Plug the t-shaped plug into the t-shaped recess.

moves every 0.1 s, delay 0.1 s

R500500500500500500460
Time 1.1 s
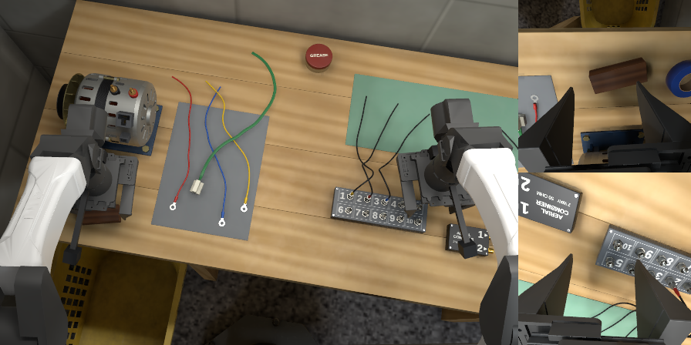C574 R580746298501600501400501497075 L430746296499600501400499500075

R500486496499501499460
R499464490496502497470
R491441488497504494500
R481420491501506491500
R463414494509506488500
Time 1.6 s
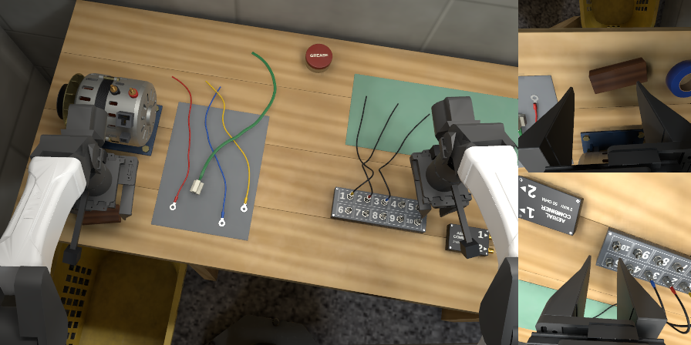C574 R579742297502600497400502498032 L430746296499600501400499501075

R444420493515506486500
R428441487520506486500
R417467483522506487500
R411490484523506489500
R408508488524506490500
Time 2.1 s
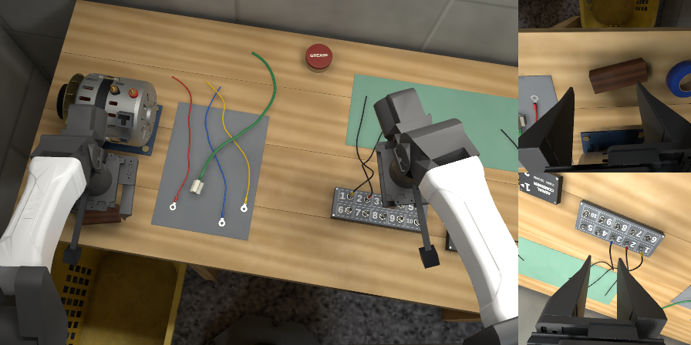C574 R558720295513598515401514498032 L430746296499600501400499501075

R405513497527505494500
R400509510531504500500
R396507521532504504500
R395509528530503507500
R393510534530503509500
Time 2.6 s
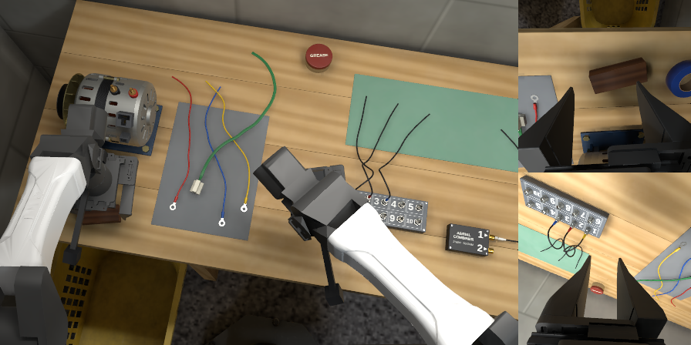C574 R526723291517591538402519499032 L430746296499600501400499501075

R394512535528503511500
R397518533526502511500
R399524530524501512500
R402533529522500512500
R406541528520499512500
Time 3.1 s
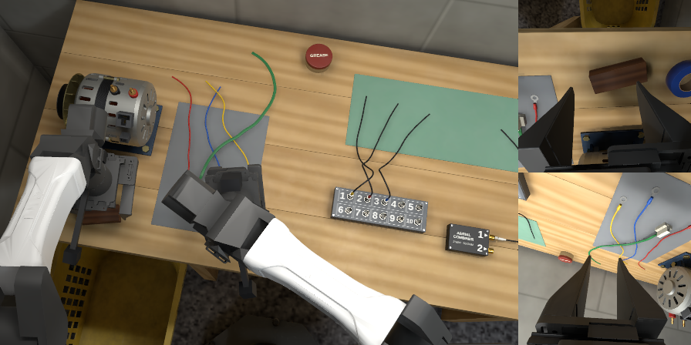C574 R492728298507579560400508501032 L430746296499600501400499501075

R423545530516500510500
R447547533512502507500
R471539531508504505500
R487526525
hold
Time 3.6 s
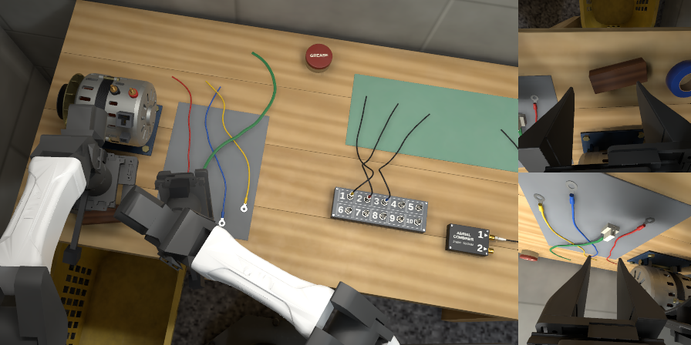C574 R471744305500572570400501500032 L430746296499600501400499501075

hold
R496498513
hold
hold
R497508506501502502500
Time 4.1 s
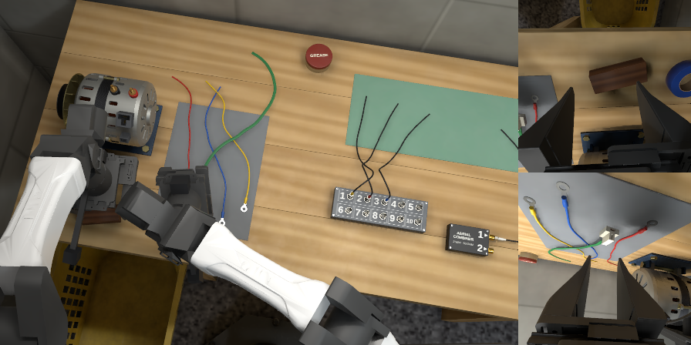C574 R471745307501571571400500501032 L430746296499600501400499501075

R498519504499501502500
R498527506498501503500
R498533509497502504500
R500540511497502504500
R502543512496503504500
R503542512
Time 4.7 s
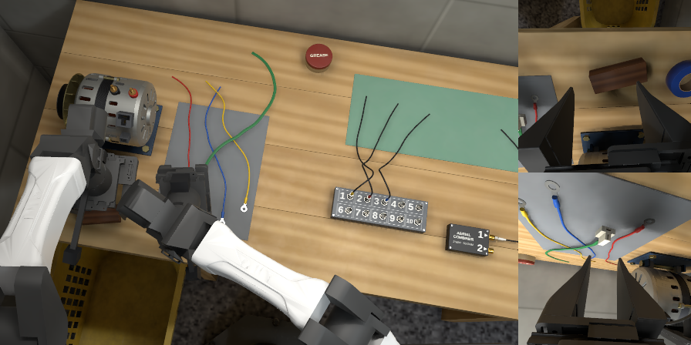C574 R470747309499570571400496502032 L430746296499600501400499501075

R504539509
R503532507497502502500
hold
hold
hold
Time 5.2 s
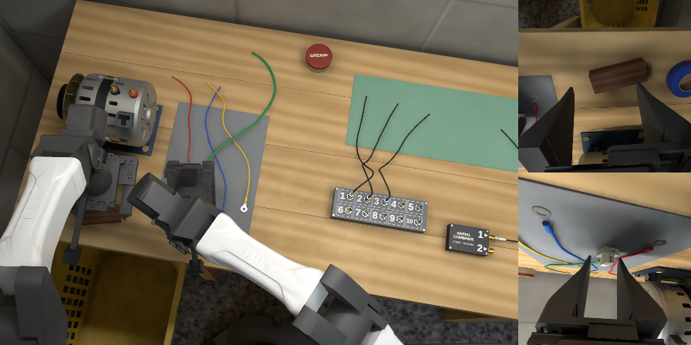C574 R471754312499571570400494504032 L430746296499600501400499501075

hold
hold
R501516499498500500468
R500511499
R500506500499500499500
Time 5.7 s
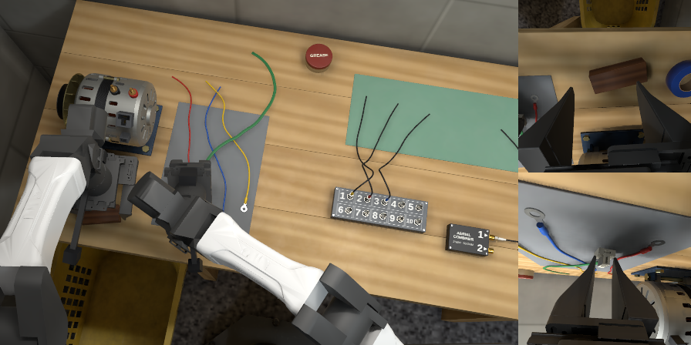C574 R470754313497570571400491505009 L430746296499600501400499501075

R504508497
hold
R503508498
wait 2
R495485499498491500500 L504478492497497497465
R487464499498482502500 L508456486493492493500
R478457497499471504500 L515436482491485487500
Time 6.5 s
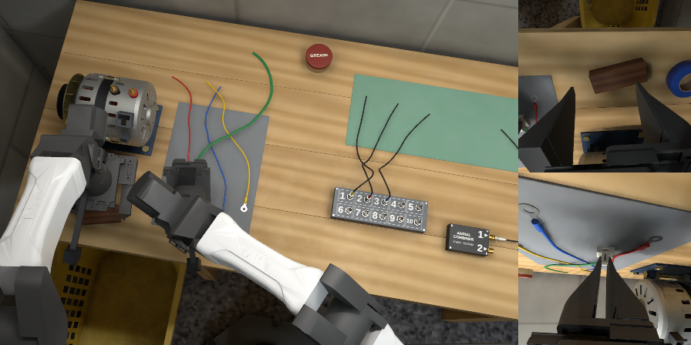C574 R470754313497571571400492504007 L430746296499600501400499500062

R471454495500461506500 L521423484490477481500
R467451494503456509500 L524432485489470477500
R467454494506453510500 L525449483485466475500
R470461494509453509500 L527468479480464474500
R474468494512453508500 L528481479477463473500
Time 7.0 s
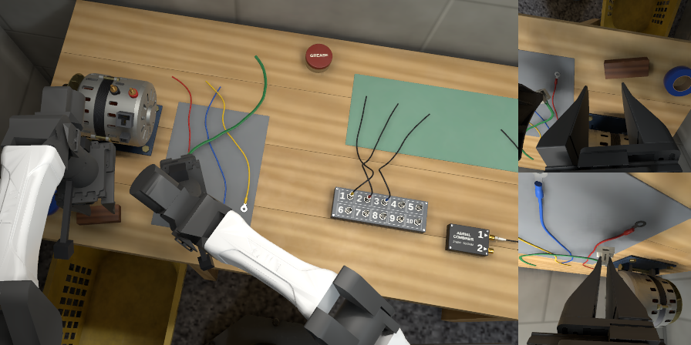C574 R465746311476572564404490475007 L433729294514599495403513482040

R477471493515454508500 L528486484477463473500
R480469491518455508500 L526488491478463474500
R481465491521455509500 L524490496478463474500
R481460491523456511500 L523492500478463474500
R482456490526457512500 L520493506479463474500
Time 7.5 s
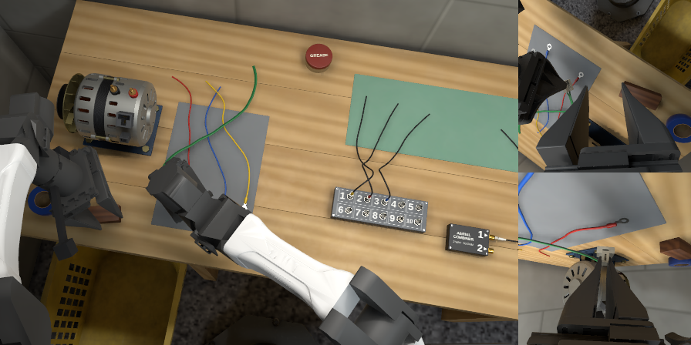C574 R461744307447567552424491435007 L439724290542590488421529446040

R484455490528459513500 L518494513481464474500
R487456488530460513500 L516495518482464474500
R490457486531461513500 L514496522482464474500
R494458485532463513500 L514501525483465474500
R497460484531466512500 L515507525483467475500
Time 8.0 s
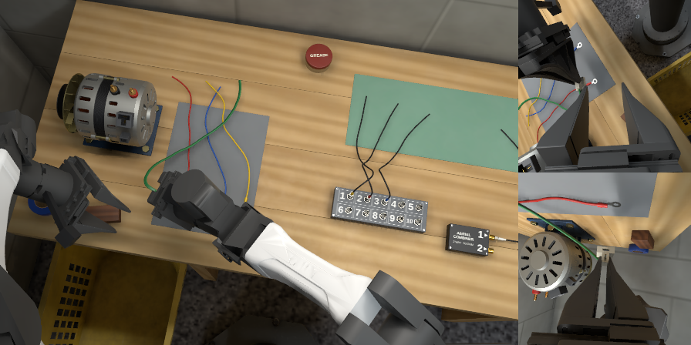C574 R459739303426554540453501412007 L443722291563577491450532420040

R501465486526473511500 L520516517484474480500
R504471488520480509500 L524522509486483485500
R503475492515486507500 L521521505
L516516504494494493500
L511510504
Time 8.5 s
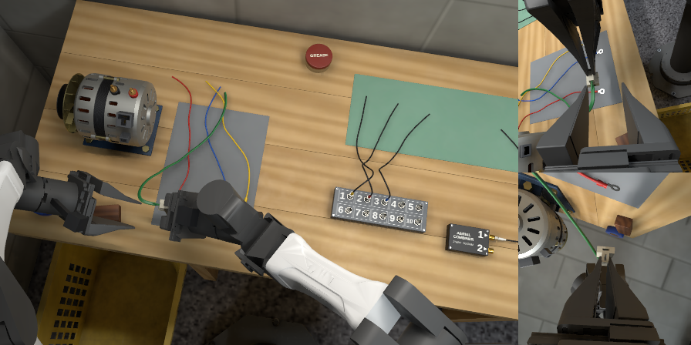C574 R460734297412541525482520404007 L449725295580561500482523404040

hold
hold
hold
L506508505499498496500
L509511509499496494500
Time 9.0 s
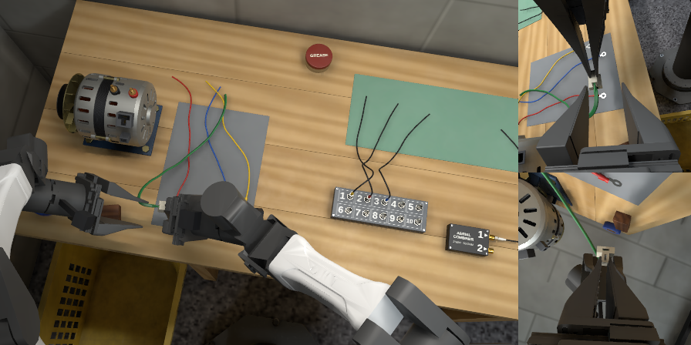C574 R460734297411539523485523404007 L451726296581559501484523404040

L513515512499495491500
L516519514499495489500
L518521514498495488500
L518522513498495488500
L517520510497495489500
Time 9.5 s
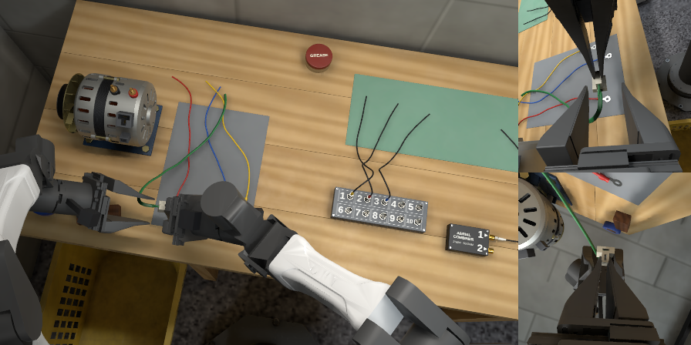C574 R460734297411539523485523404007 L454730298584554503488523403040

L515517506497496491500
L511513504497497493500
hold
hold
hold
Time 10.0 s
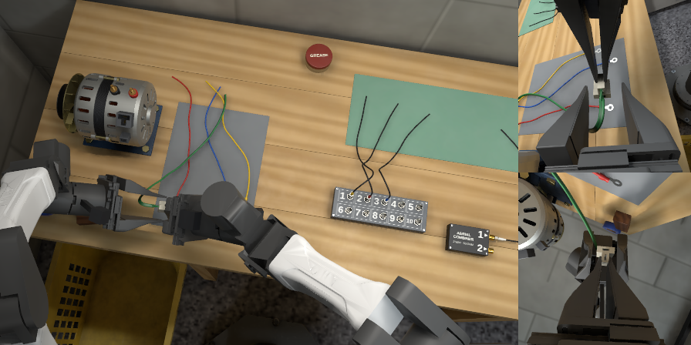C574 R460734297411539523485523404007 L457734300588548505493522403040

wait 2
L499502501500499499500
L496499503502499500500
L494499503
L493499503503499500500
L494499503
L494499503
L495499503502499500500
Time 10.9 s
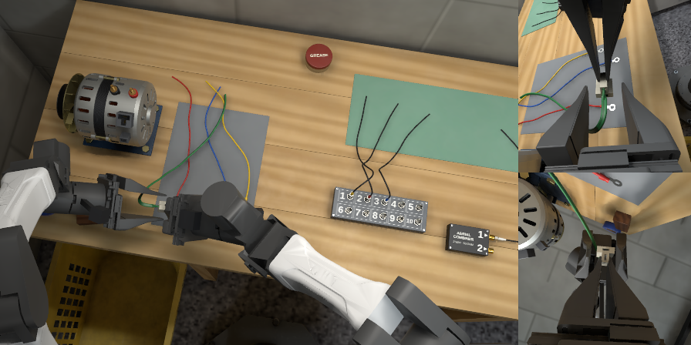C574 R460734297411539523485523404007 L457734301588548506494523403040

hold
hold
L498499502501499500460
L499499502
hold
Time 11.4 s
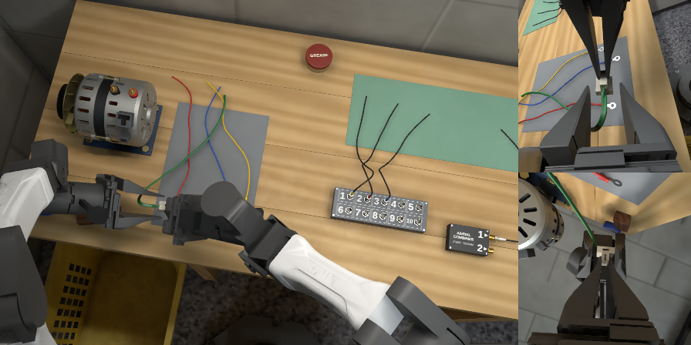C574 R460733297411539523485523404007 L456734301588548507495524403025

hold
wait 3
R501483501503499504533
hold
hold
R501484501
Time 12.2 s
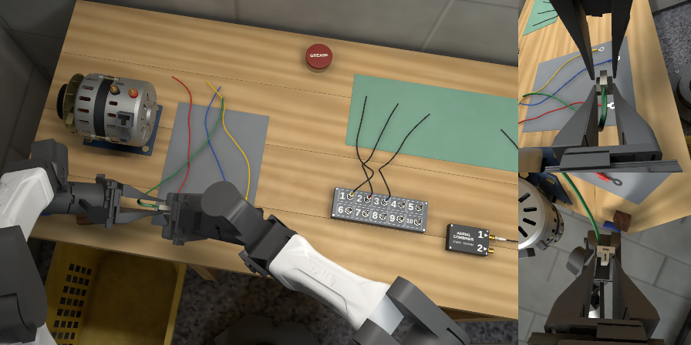C574 R460733297411539523485523404033 L456734301588548507495524403019

hold
hold
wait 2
R508489499501499501500 L491493496507505506500
R514490497500499500500 L484488492514510512500
R521488497 L483486491523516519500
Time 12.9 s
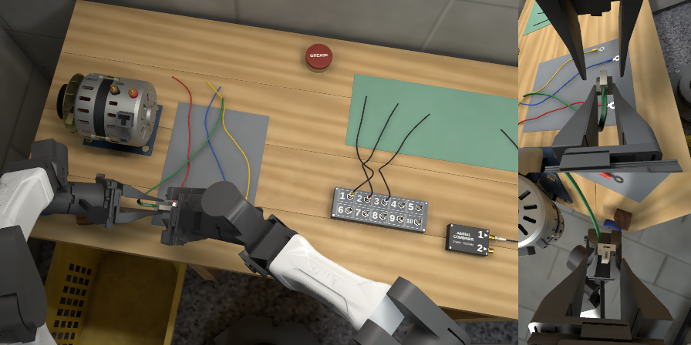C574 R460733297410538523486524404040 L456734301588548507495525403019

R526484498501500500500 L485486493531521525500
R529481501 L491487491535523528500
R529479503502501501500 L496492488534525529500
R529479505502502501500 L499496489533524529500
R529481506501503501500 L501499492533524529500
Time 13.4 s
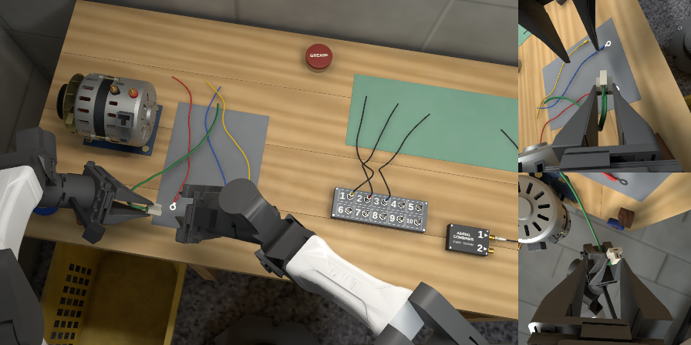C574 R467729298411538524484524404040 L453731298576564508470546417019

R529482507501503501500 L499500496533523529500
R528483508501503501500 L497499501534522529500
R528483509501503501500 L495498507535521530500
R528483510502504501500 L494496513536521530500
R527483510502504501500 L493494518536520530500
